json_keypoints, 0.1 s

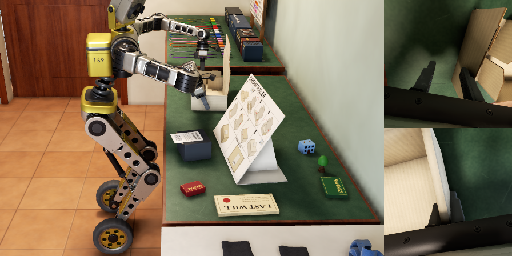R 426 -127 22, 42 -6 -91, -13 -99 0, 9. L 459 253 53, -4 -30 -95, -13 -95 30, 46. Base. Camera 56 -2137 915, 13 89 -44, 99 -14 3
{"right": {"points": [375.7, -120.3, 131.0, 427.8, -112.8, 22.2, 424.0, -141.6, 22.3]}, "left": {"points": [463.9, 288.4, 167.1, 455.2, 221.8, 62.4, 463.4, 283.9, 42.8]}, "base": [0.0, 0.0, 0.000]}

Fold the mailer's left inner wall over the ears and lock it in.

{"right": {"points": [376.4, -119.7, 124.2, 428.3, -112.9, 15.4, 424.7, -139.7, 15.3]}, "left": {"points": [463.1, 276.1, 180.7, 452.9, 201.6, 81.5, 460.8, 262.2, 57.0]}, "base": [0.2, 0.1, 0.000]}
